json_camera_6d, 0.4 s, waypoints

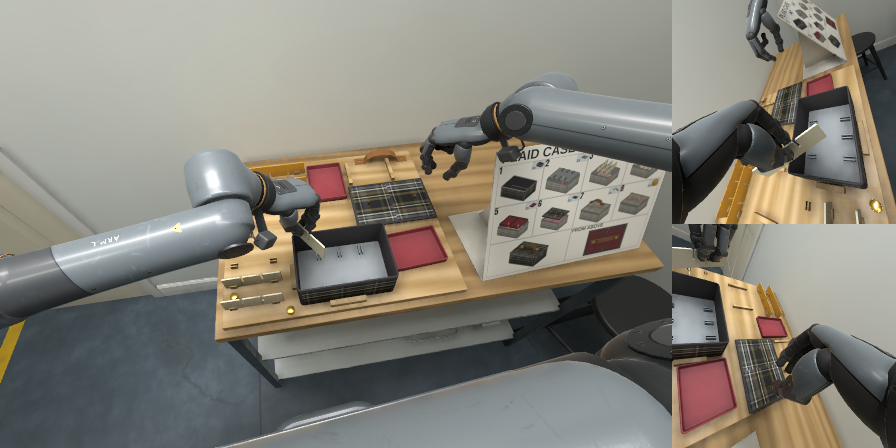R 214 -112 657, 0 57 82, -81 -48 33, 20, tips 17 28 123, 25 65 125, 6 65 125, -13 40 67. L -64 8 602, 0 56 83, -74 56 -38, 0, tips 17 -40 123, 24 -54 125, 6 -54 124, -13 -42 57. Base. Head -13 55. Camera 683, 0 -57 -82
{"right": {"position": [0.214, -0.112, 0.657], "rotation": [-0.586, 0.666, -0.461, -0.810, -0.484, 0.331], "gripper": 0.020, "thumb": [0.017, 0.028, 0.123], "index": [0.025, 0.065, 0.125], "middle": [0.006, 0.065, 0.125], "ring": [-0.013, 0.040, 0.067]}, "left": {"position": [-0.064, 0.008, 0.602], "rotation": [0.675, 0.609, -0.416, -0.738, 0.559, -0.379], "gripper": 0.000, "thumb": [0.017, -0.040, 0.123], "index": [0.024, -0.054, 0.125], "middle": [0.006, -0.054, 0.124], "ring": [-0.013, -0.042, 0.057]}, "base": [0.000, 0.000, 0.000], "head": [-0.222, 0.960]}

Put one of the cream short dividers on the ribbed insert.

{"right": {"position": [0.214, -0.112, 0.657], "rotation": [-0.586, 0.666, -0.461, -0.810, -0.484, 0.331], "gripper": 0.020, "thumb": [0.017, 0.028, 0.123], "index": [0.026, 0.066, 0.125], "middle": [0.006, 0.065, 0.125], "ring": [-0.013, 0.040, 0.067]}, "left": {"position": [0.006, 0.025, 0.618], "rotation": [0.248, 0.798, -0.550, -0.969, 0.210, -0.132], "gripper": 0.000, "thumb": [0.019, -0.059, 0.115], "index": [0.023, -0.043, 0.121], "middle": [0.006, -0.046, 0.119], "ring": [-0.013, -0.041, 0.057]}, "base": [0.000, 0.000, 0.000], "head": [-0.221, 0.960]}
